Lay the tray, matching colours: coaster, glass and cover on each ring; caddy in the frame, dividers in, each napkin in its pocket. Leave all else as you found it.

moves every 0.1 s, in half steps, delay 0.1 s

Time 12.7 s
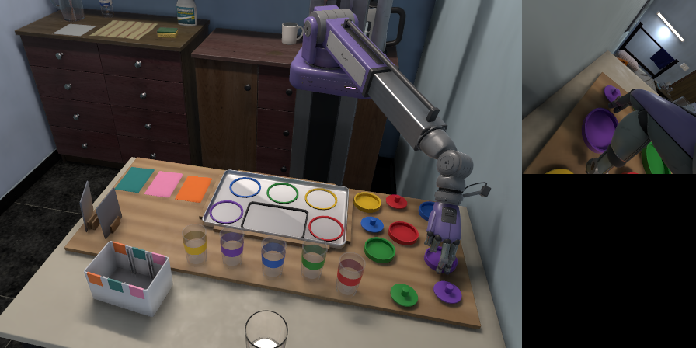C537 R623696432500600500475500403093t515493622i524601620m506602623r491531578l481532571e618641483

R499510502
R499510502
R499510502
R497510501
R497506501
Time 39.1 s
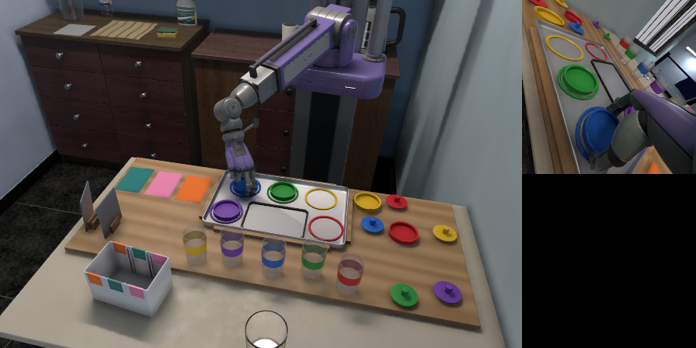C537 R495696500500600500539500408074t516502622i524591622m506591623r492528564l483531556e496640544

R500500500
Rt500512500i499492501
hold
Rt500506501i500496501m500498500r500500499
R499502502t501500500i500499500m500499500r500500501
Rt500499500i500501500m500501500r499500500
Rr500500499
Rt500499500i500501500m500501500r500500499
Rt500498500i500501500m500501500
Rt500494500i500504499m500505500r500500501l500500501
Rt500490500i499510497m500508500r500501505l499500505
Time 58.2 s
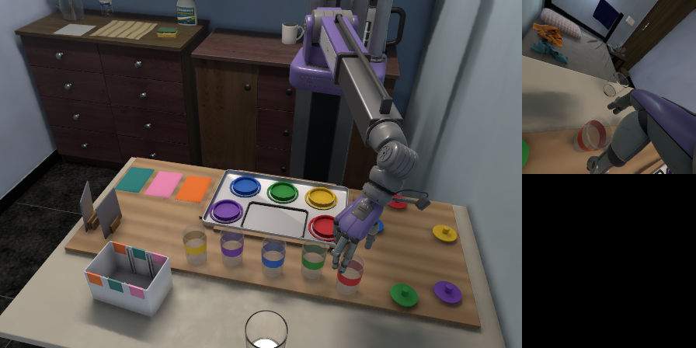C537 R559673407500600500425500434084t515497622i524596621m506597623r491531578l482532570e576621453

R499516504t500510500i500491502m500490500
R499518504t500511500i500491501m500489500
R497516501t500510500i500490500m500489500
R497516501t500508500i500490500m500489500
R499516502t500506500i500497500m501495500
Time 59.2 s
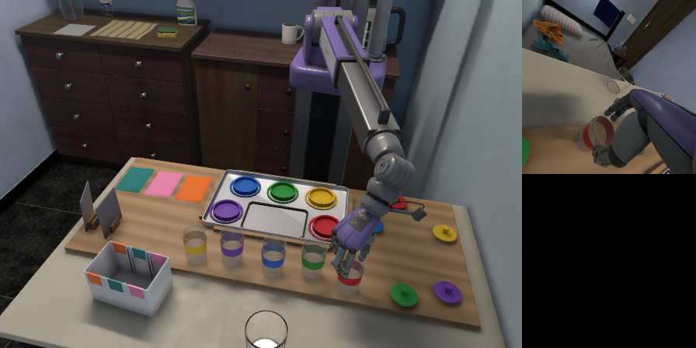C537 R559679407500600500425500434053t515512622i524580623m506579623r492530575l482532567e576627453

Rt501515498i499490499r500499496l502500496
Rr500499496l501499496
R499494504r500499496l501499496
R499482510r500499496l500499496
R497466520500502500500
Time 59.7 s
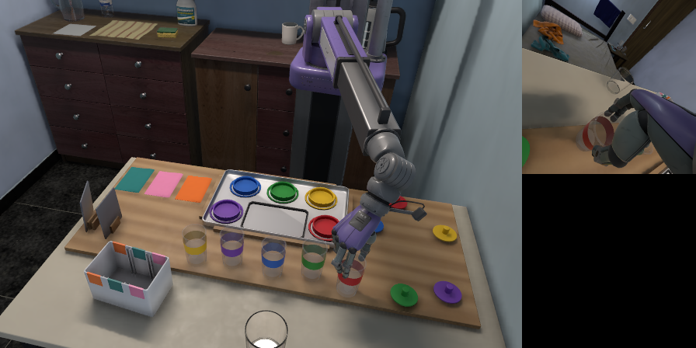C537 R559678407500600500425500434052t515511623i523578623m506578623r492529570l484530560e576626454

R492454542500508500500t500515497m500491498r500499496
R489452564500514500500r500500496l500501499
R485452586500522500500
R485454600500528500500
R483466611500532500500r500500497l501500500
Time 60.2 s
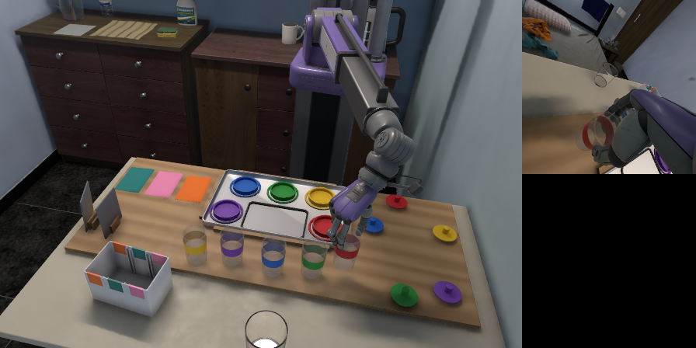C537 R557668424500600500416500445052t515512623i523578623m506578623r492529566l483531557e576617468

R483478612500532500500
R483494611502530501500
R485506605502530501500
R487516588502526501500
R487524574502520501500
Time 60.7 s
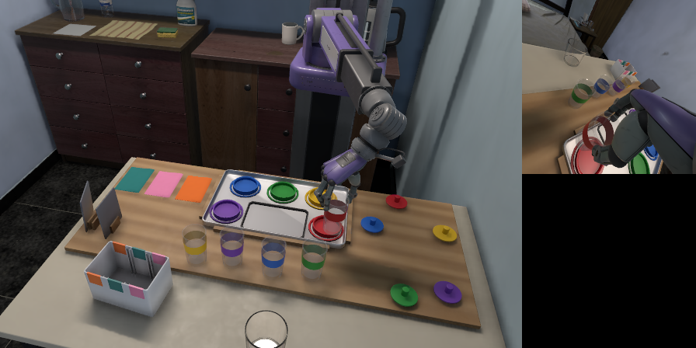C537 R553667450500600499405500469052t515512623i523578623m506578623r492528565l484531557e576616488

R491532552503512499500
R493538532
R495536515
R498526506
R499514504
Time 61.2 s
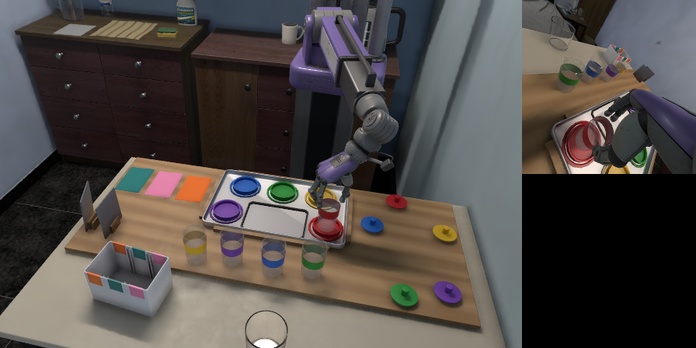C537 R552676457500600500404500474052t515512623i523578623m506578623r492528565l484531557e576624493

Rt499515497i500492499r500501498
hold
hold
hold
R501496504
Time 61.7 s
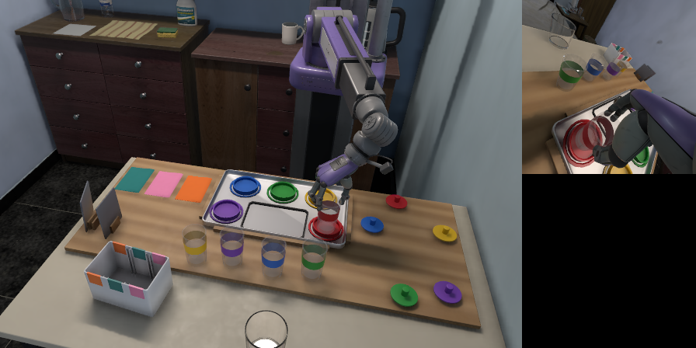C537 R552677457500600501404500474052t514512623i524578623m507578623r492529565l484531557e576624493

R502496507
R500496506497500501500
R498496506
hold
hold
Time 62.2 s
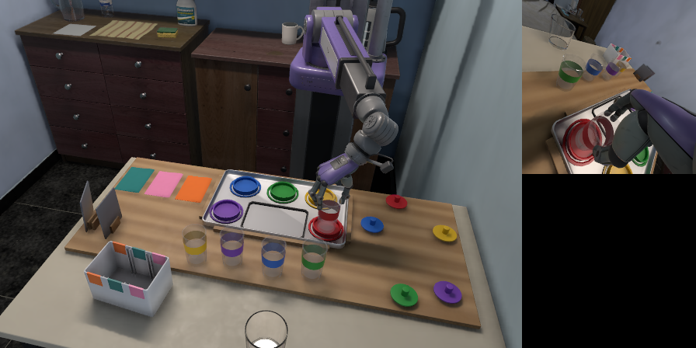C537 R552677458500600500404499474051t514512623i524578623m507578623r492529565l484531557e576624494

hold
R499500502t500508499i500496500m500495499r500500499
R499502502t499500500i499500500m500499500r500500501l500500499
Rt500499500i500501500m500501500r499500500l500500499
Rt500499500r500500499l500500501
Rt500499500i500501500m500501500r500500499l500500501
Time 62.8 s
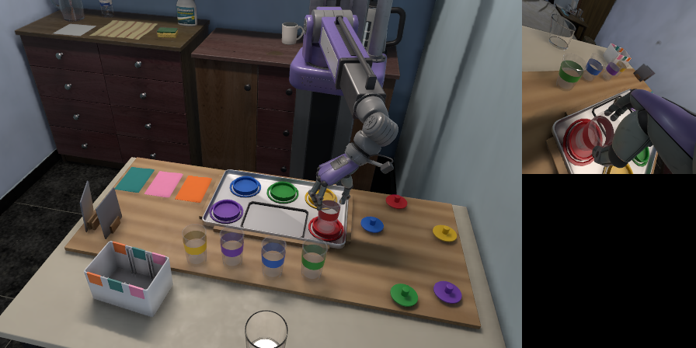C537 R552677458500600500404499474055t514510623i524580623m507580623r492529565l483531556e576625494

Rt500499500m500501500
Rt500495500i500505500m500505500r500500501l500500501
R497496501t500493499i500509500m500509500r500500503l500500506
R497480501t501492500i500511500m500511500l500499507
R496464499t501495500m500509500r499501508l499501507
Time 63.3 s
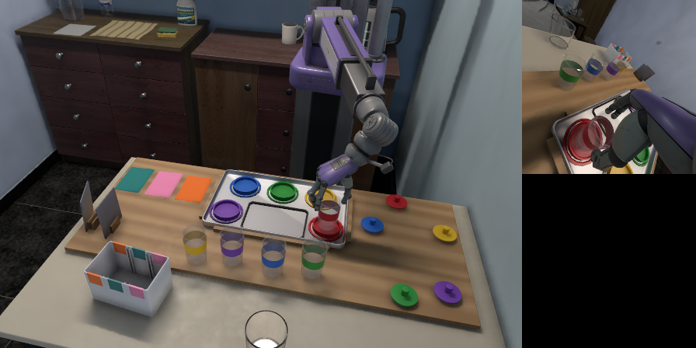C537 R552676458500600500404499474071t514503622i524590623m507589623r492529568l483530561e576624494

R490452480t501498500l500501505
R482454454r499502506
R473468425r500501503l500501502
R468486409r500501503l500501502
R466496402l500501505
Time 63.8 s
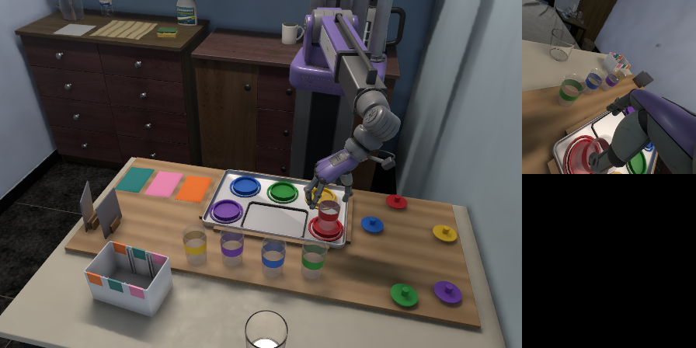C537 R548668444500600500404500474077t515501622i524593622m507594623r492531576l482532566e572617480

R465500406t500501500
R468500415
R474502428
R478504442
R482506454
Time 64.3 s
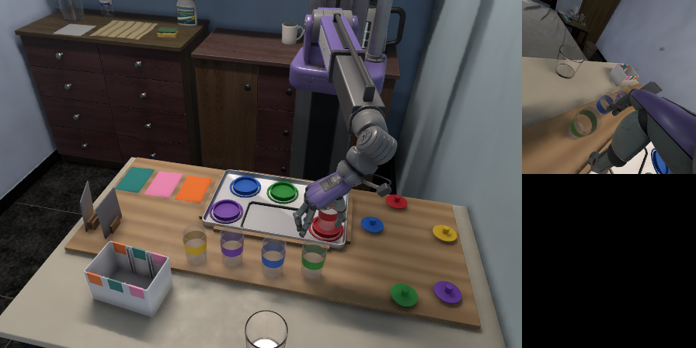C537 R541669423500600500404500474077t515502622i524593622m507594623r491531578l482532570e566618459

R487510470
R493512483
R496510494
hold
R499498504
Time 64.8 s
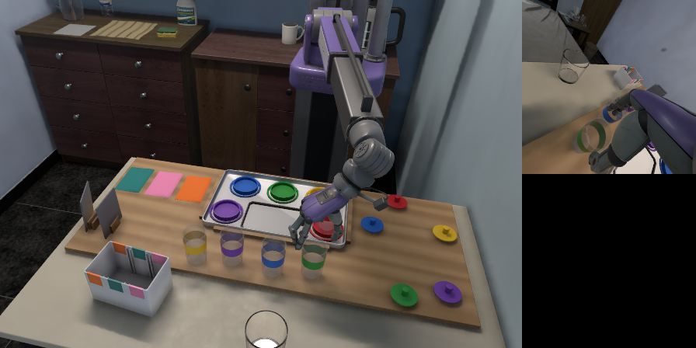C537 R539671418500600500404500474077t515502622i524593622m507594623r491531578l482532570e565620455

hold
hold
hold
R499516502501500498500t500501500i499498501m500499500
R499532502t500505500i499495501m500495500
R499538502t500508500i500492501m500492500
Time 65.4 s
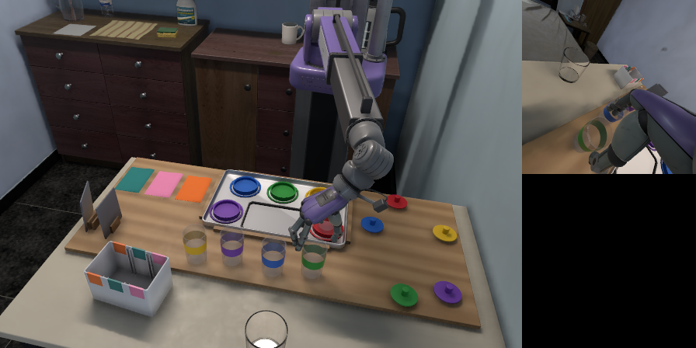C537 R539675418500600500404500474074t515503622i524591623m507592623r491531578l482532570e565623454

R499530502t500510500i500490501m500490500
R499516502t500509500i500489500m500489500
R499504502t500507500i500491500m500493500
Rt499500500i500505500m500495500
Rt500499500i500504500m500498500
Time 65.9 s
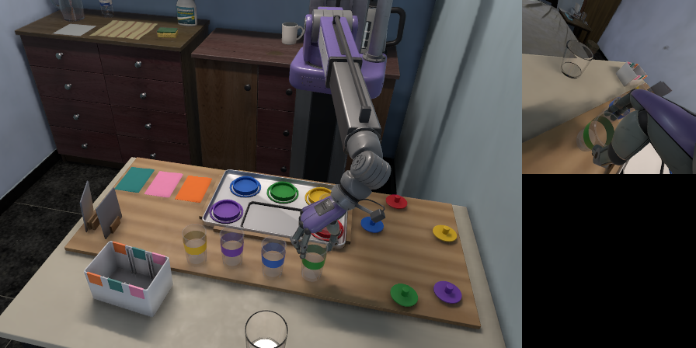C537 R539679418500600500404500474055t515511622i524581623m507581623r491531578l482532570e565627454

Rt501505499i499499500m499496499r500499497l500500498
R499498504t501512498i499493500m499493498r500499496l501499496
Rt501513498m500493498r500499496
R499494504t500514498i500493499m500489498r500499496l502499496
R497482509r500499496l501500496
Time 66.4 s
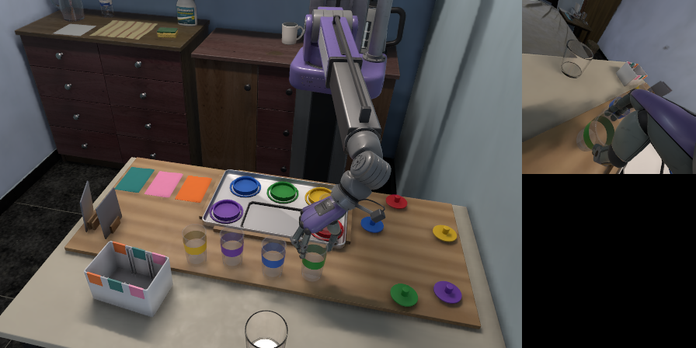C537 R539679418500600500404500474052t516513622i523580623m506580623r492530574l483531565e565627454

R495466521r500499496l501500496
R488458549i500496500r500499496l501499496
R483458575500502500500r500499496l501500496
R478460594500504500500m500490498r500499496
R476464606500504500500i499495500r500499496l500500498
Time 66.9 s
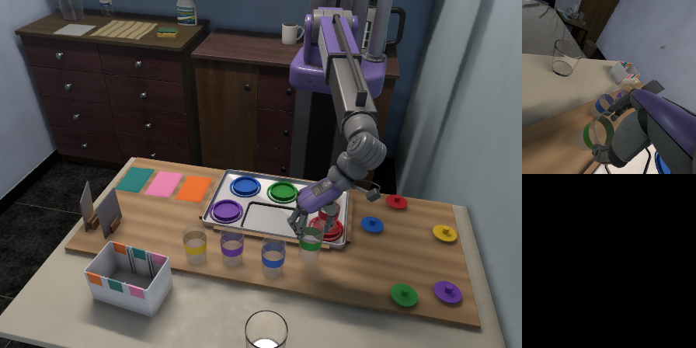C537 R536670431500600500403500475052t516513622i524580623m506579623r492528569l484531559e562619468

R477470611500504500500r500500496l500500498
R476474612502504501500
R476480612502504501500
R476486614502504501500r500500497
R475494616500506500500
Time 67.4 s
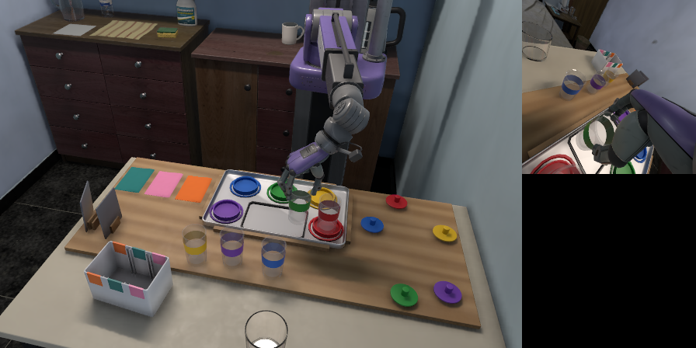C537 R531665460500600500402500478052t516513622i523580623m506579623r492528565l484531556e558615495

R476500614
R475506612502506501500
R476508608502506501500
R478514596
R483520581
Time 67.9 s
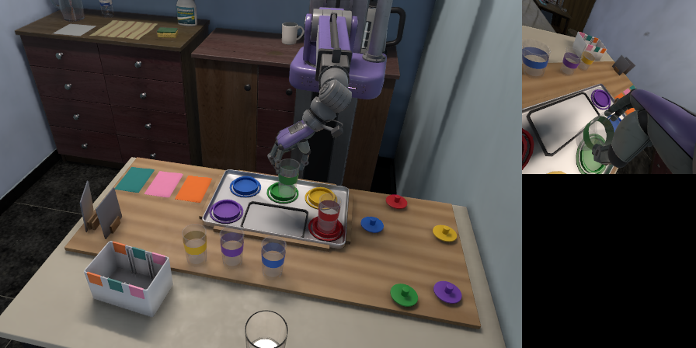C537 R525667487500600499402500482052t516513622i523580623m506579623r492528565l484531556e554616521

R488530555
R493536533
R497534516500502500500t499514497r500501498
R497528508
R499514502
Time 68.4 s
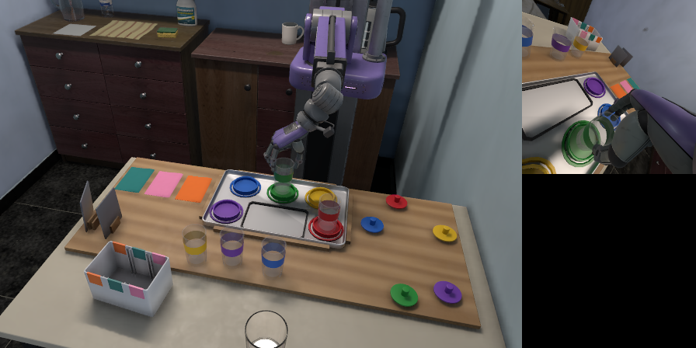C537 R523676495500600500401500483052t515513622i523580623m506580623r492529564l484531556e553623529

hold
hold
hold
R501496503
R503496503
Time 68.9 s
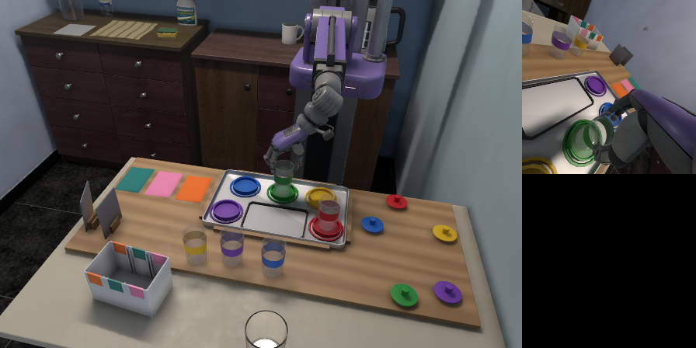C537 R523676495500600500401500483052t515513622i523580623m506580623r492529564l484531556e553624528

hold
hold
hold
R499502502t500507499i500497500m500495499r500500499
Rt499500500i500499500m500499500r500500499l499500500
Rt500499500i500501500m500501500r499500500l499500500
